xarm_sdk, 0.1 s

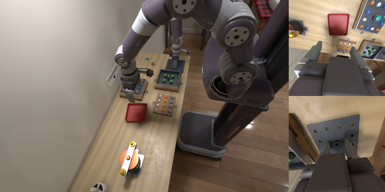R 321 -242 22, 0 0 -100, -1 -100 0, 50. L 457 237 244, 0 0 -100, 0 -100 0, 94. Base. Camera 226 624 800, 26 -54 -80, -95 -27 -12
right.set_servo_cartesian([320.6, -241.8, 21.7, 180.0, -0.2, -0.3])
right.set_gripper_position(448)
left.set_servo_cartesian([456.9, 237.2, 244.3, 180.0, 0.1, 0.0])
left.set_gripper_position(850)
base.move(0.0, 0.0, 0.0)

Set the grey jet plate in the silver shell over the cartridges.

right.set_servo_cartesian([320.4, -242.0, 21.0, 180.0, -0.6, -0.3])
right.set_gripper_position(86)
left.set_servo_cartesian([456.8, 237.3, 244.4, 180.0, 0.2, 0.0])
base.move(-0.2, 0.1, 0.0)
